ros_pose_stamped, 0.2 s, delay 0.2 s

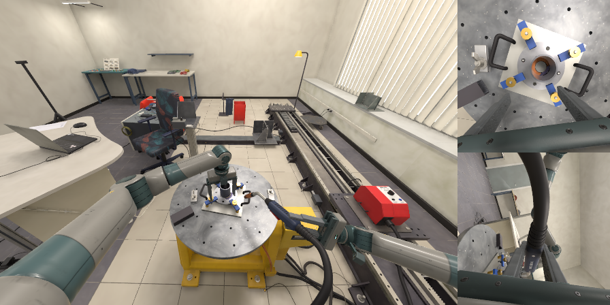R 448 -224 225, 17 97 16, 32 -20 93, 34. L 662 31 106, 0 0 -100, 28 -96 0, 111. Base. Head 0 35. Camera 144 -3 751, 81 0 -58, 0 -100 0
right_pose: {position: {x: 0.4482, y: -0.2244, z: 0.2251}, orientation: {x: -0.168, y: -0.628, z: -0.757, w: 0.069}}
right_gripper: {position: 0.0339}
left_pose: {position: {x: 0.6624, y: 0.0314, z: 0.1064}, orientation: {x: -0.990, y: -0.143, z: -0.001, w: 0.001}}
left_gripper: {position: 0.1112}
base: {forward: 0.0000, left: 0.0000, turn_left: 0.000}
head: {pan: 0.000, tilt: 0.619}

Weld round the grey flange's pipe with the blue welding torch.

right_pose: {position: {x: 0.4481, y: -0.2241, z: 0.2270}, orientation: {x: -0.172, y: -0.621, z: -0.761, w: 0.073}}
right_gripper: {position: 0.0236}
left_pose: {position: {x: 0.6625, y: 0.0318, z: 0.0634}, orientation: {x: -0.990, y: -0.142, z: -0.002, w: 0.001}}
base: {forward: -0.0002, left: 0.0000, turn_left: 0.000}
